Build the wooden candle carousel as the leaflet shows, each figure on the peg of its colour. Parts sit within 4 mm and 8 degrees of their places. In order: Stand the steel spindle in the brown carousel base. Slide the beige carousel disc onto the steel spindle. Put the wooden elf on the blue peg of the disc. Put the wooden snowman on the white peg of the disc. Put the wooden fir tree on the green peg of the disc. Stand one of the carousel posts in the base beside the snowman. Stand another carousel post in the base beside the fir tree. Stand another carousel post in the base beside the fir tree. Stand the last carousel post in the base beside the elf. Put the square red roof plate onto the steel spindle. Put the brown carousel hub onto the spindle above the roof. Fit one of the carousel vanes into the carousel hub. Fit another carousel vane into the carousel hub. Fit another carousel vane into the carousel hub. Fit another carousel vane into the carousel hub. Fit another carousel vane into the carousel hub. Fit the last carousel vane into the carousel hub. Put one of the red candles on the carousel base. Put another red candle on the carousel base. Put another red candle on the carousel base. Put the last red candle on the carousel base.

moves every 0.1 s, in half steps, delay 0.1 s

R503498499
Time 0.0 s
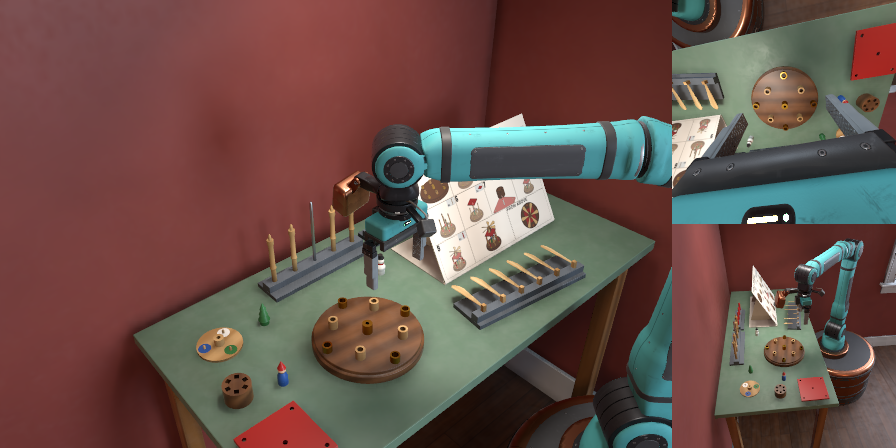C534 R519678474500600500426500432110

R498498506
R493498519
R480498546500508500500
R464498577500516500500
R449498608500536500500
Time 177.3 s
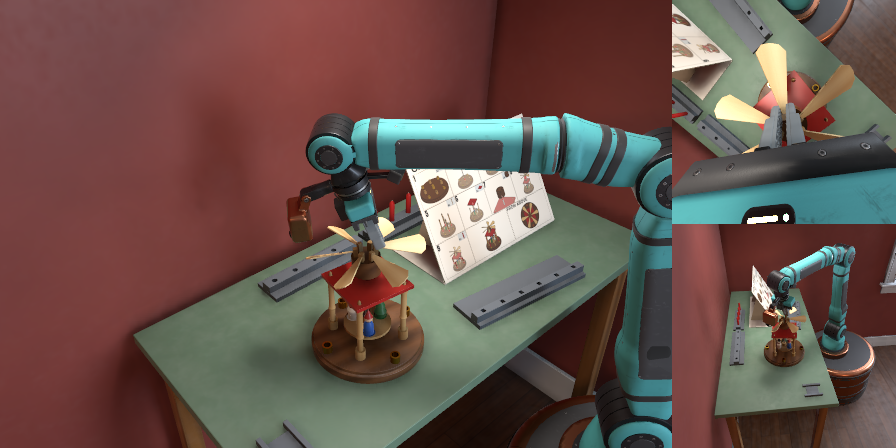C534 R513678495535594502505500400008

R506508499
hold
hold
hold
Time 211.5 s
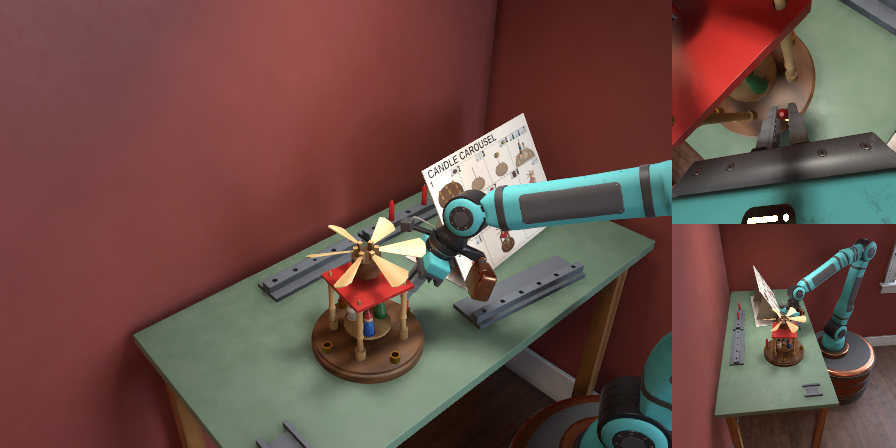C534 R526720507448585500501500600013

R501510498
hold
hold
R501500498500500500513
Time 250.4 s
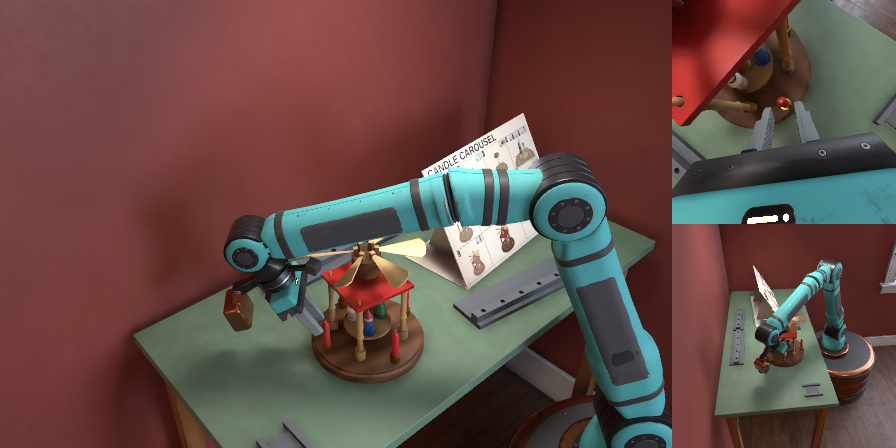C534 R481716481550587498496500400040

R450476482
R468484487
hold
hold
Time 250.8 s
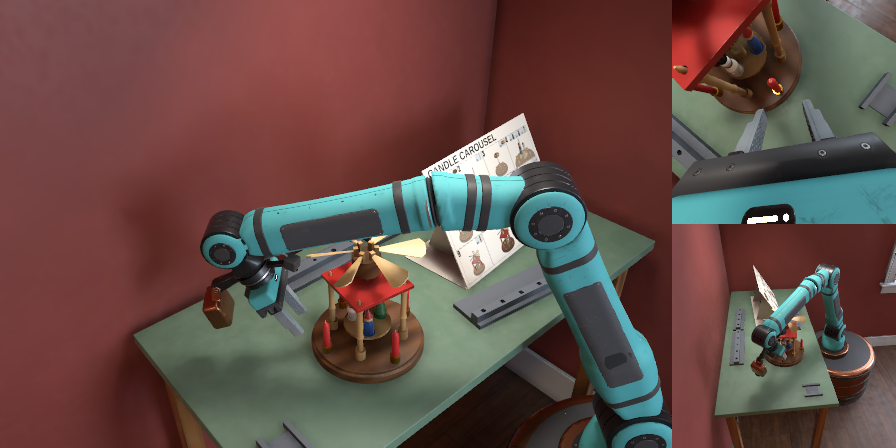C534 R473712479551586498496500400050

hold
hold
hold
hold
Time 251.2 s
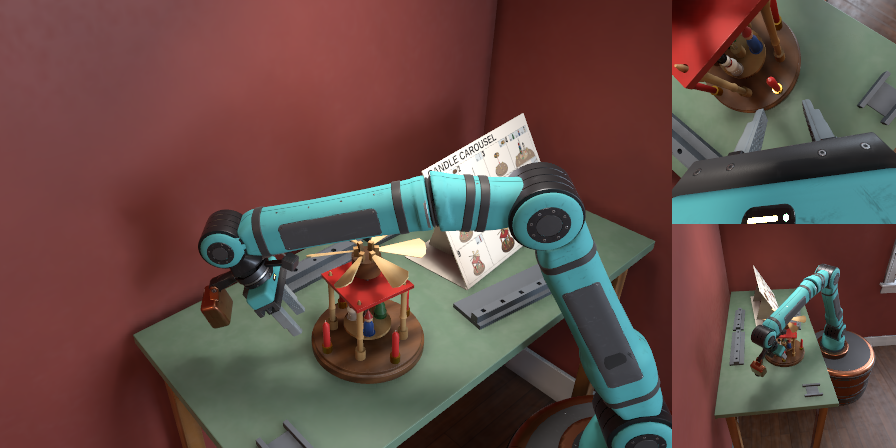C534 R472712478551586498496500400050

hold
hold
hold
hold
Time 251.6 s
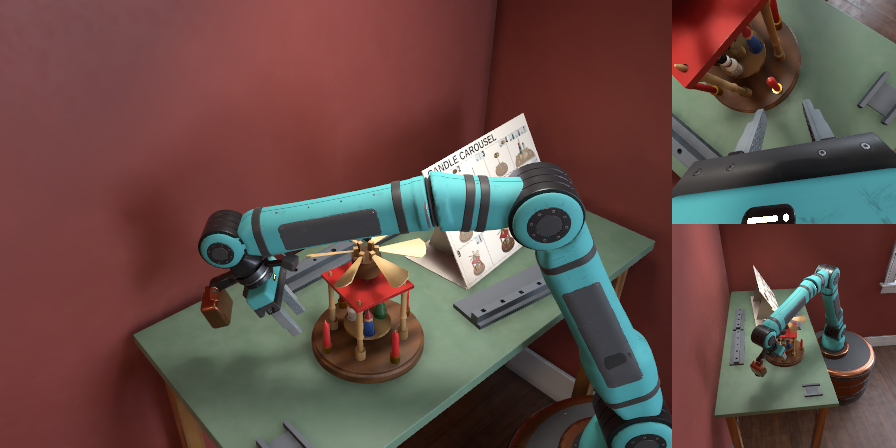C534 R472712478551586498496500400050

done
